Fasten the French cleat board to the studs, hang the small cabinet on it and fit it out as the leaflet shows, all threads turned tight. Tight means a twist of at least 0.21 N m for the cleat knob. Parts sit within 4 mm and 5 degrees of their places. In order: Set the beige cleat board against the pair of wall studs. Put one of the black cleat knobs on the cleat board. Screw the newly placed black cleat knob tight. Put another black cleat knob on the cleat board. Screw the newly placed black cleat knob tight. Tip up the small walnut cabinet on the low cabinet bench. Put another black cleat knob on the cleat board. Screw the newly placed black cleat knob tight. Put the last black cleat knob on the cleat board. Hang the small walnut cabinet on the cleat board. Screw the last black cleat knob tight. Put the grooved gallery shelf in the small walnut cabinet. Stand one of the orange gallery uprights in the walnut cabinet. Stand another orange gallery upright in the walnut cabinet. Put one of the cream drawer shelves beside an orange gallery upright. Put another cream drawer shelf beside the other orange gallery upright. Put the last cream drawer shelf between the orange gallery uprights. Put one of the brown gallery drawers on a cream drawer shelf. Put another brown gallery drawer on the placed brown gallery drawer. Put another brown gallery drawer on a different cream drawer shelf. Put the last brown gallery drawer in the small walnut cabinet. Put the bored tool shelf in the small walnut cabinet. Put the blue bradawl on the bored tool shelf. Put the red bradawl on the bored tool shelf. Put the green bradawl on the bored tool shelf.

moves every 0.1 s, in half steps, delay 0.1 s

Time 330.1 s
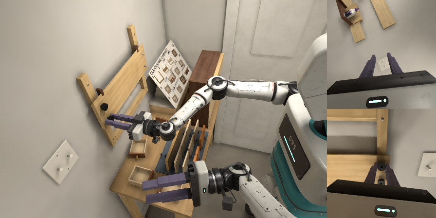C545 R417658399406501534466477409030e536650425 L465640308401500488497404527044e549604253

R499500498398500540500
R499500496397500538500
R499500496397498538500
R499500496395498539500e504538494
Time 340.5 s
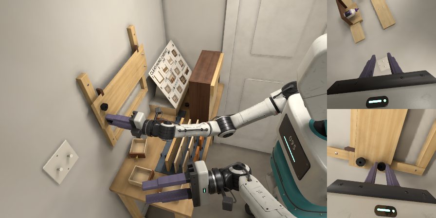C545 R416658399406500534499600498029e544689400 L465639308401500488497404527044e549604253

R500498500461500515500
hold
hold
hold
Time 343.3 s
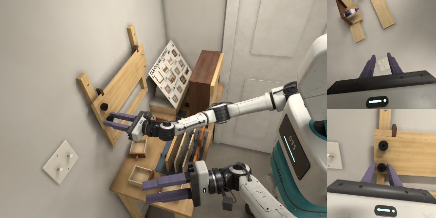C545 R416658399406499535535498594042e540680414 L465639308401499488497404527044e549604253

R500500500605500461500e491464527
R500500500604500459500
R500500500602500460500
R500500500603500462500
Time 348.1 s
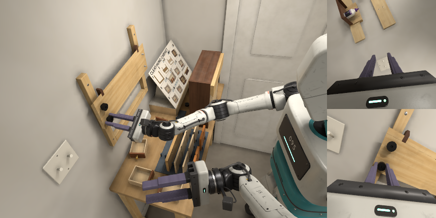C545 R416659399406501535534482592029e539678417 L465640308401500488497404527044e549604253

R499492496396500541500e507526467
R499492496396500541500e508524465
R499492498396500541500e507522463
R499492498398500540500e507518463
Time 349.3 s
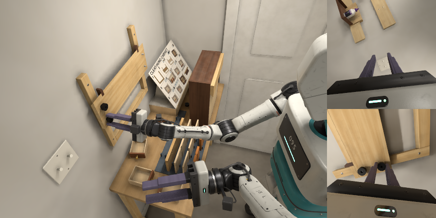C545 R416658399406500534486591462029e544690396 L465640308401500488497404527044e549603253

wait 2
R500496500503500501515
R500496500503500501513
hold
R500498500
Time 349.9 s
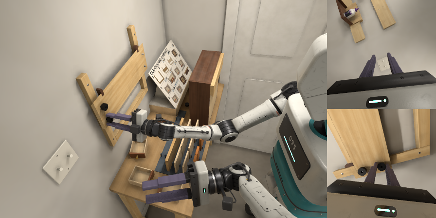C545 R416657399406499534485591461041e544690396 L465639308401500488497404527044e549604253

hold
hold
R499502498522500491500
R500502500563500475500e491494527
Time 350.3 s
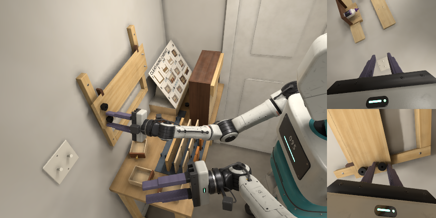C545 R416657399406499534486592464042e544690396 L465639308401499488497404527044e549604253

R500500500592502466500
R500500500601500463500
R500500500603500462500e491482542
R501500502603500462500
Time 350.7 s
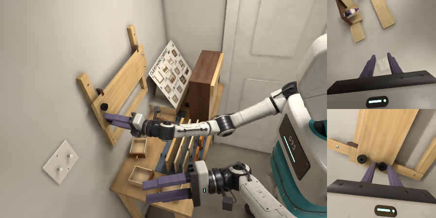C545 R416658399406500534511595530042e543688402 L465639308401499488497404527044e549604253

R499500503601500463500
R499502498601500461500
R500500500601500463500e489472537
R500500500603500462500
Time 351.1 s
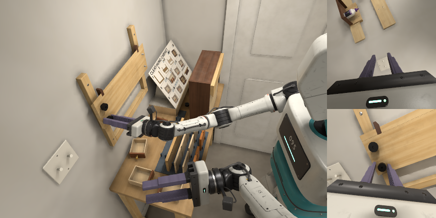C545 R416658399406500534531541586042e541684410 L465639308401499488497404527044e549604253

R499500503603500462500
R499500498601500463500
R500498500601500463500
R500500500601502463500e492462524
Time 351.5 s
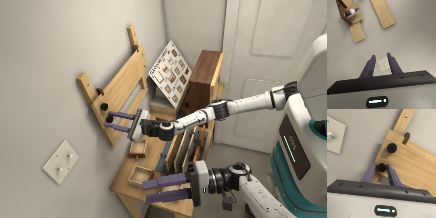C545 R416658399406499534533470590042e539678417 L465639308401499488497404527044e549604253

R500500500601500463500
R500500500601500461500
R499500498601500461500
R500500500603502462500
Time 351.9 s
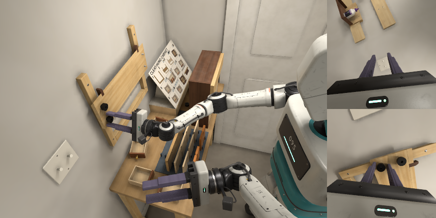C545 R416658399406500534512406532042e538670422 L465639308401499488497404527044e549604253

R500500500603500462500e497460514
R500500500601500463500
R501500502601500463500
R500500500601500463500e495454504
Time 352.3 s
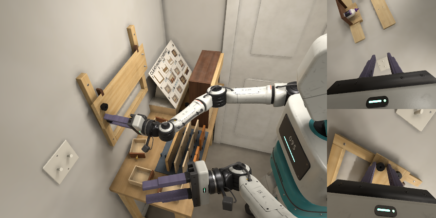C545 R416658399406499534485411457042e537662424 L465639308401499488497404527044e549604253

R499498498601500463500
R500498500601500463500
R500502500602500460500
R500500500603502462500
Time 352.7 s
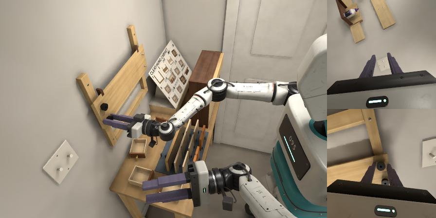C545 R416658399406499534467473409042e536652425 L465639308401499488497404527044e549604253

R499500498601500463500
R499500498601500461500e499456487
R500500500578500469493
R501500502537500485500
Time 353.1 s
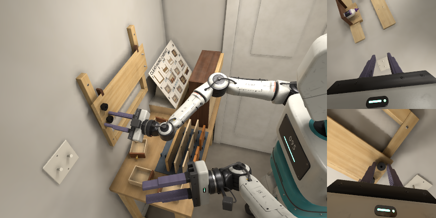C545 R415657399406499534470551419042e536644423 L465639308401499488497404527044e549604253

R500502500509500496500
R500500500500500500493
hold
R500498500498500501493
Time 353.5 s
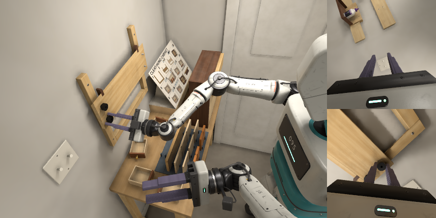C545 R415658399406500534472559424031e536642422 L465639308401500488497404527044e549604253

hold
R500498500500500500493
R500498500480500508500
R500498500440500521500
R500498500412500532500
R499500498404500535500
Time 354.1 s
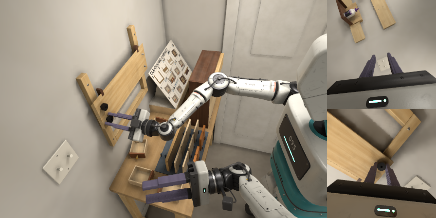C545 R416658399406500534468540414031e536645423 L465639308401500488497404527044e549604253

R499500498404500535500e500534504
R499500498404500535500
R499500496404500535500
R499500496404500535500
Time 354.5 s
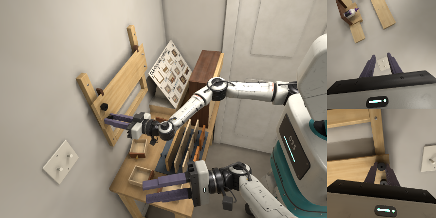C545 R416658400406500534468464412031e536652425 L465639308401499488497404527044e549604253

R498498494404500535500
R498498494404500535500e501532491
R498498494405500537500
R497496493403500538500
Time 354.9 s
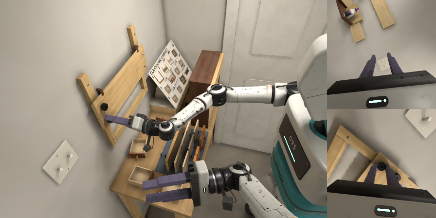C545 R416658400406500535485409461031e537661424 L465639308401499488497404527044e549604253

R497496493403498538500
R497496493405498537500e504530488
R497494493405498537500
R497494493405498537500
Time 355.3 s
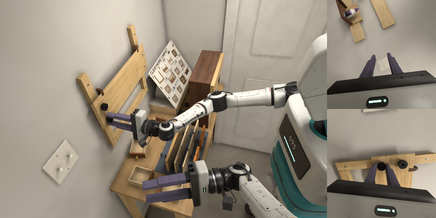C545 R416658400406500535512406531030e537669422 L465639308401500488497404527044e549604253

R497492493405498537500
R497492493405498537500
R498492494403500538500e504522477
R498490494403500538500
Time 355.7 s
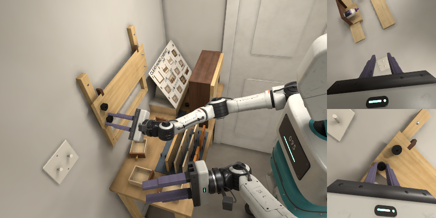C545 R416659400406501535531456584030e539677418 L465639308401500488497404527044e549604253

R498490494405500537500
R499490496406500539500
R499490496408500538500
R499494496412500534500
